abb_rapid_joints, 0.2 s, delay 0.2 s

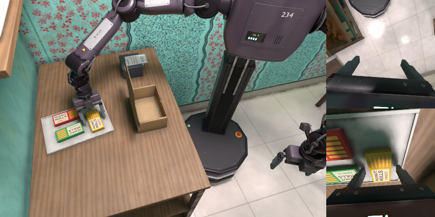R joints 13 83 -46 58 -48 30 30, 360 -642 831, 28 23 -93, -62 78 1, 80. L joints 86 38 -97 95 -80 -4 147, 484 166 937, 0 0 -100, 0 100 0, 110. Torso joints 790. Base. Camera 885 -239 1684, -60 -10 -79, -19 98 3
T_ROB_R: MoveAbsJ [13.0,82.9,-45.8,57.5,-47.8,29.7,29.6], vmax, fine, tool0;
T_ROB_R: g_MoveTo 80.0;
T_ROB_L: MoveAbsJ [85.9,38.4,-97.4,95.2,-80.3,-4.2,146.6], vmax, fine, tool0;
T_ROB_L: g_MoveTo 110.0;
Set_torso [790.2];
Set_base [0.0,0.0,0.0];

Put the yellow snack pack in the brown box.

T_ROB_R: MoveAbsJ [13.3,82.7,-45.9,57.2,-48.1,29.6,29.3], vmax, fine, tool0;
T_ROB_R: g_MoveTo 48.0;
Set_base [0.2,0.0,0.0];
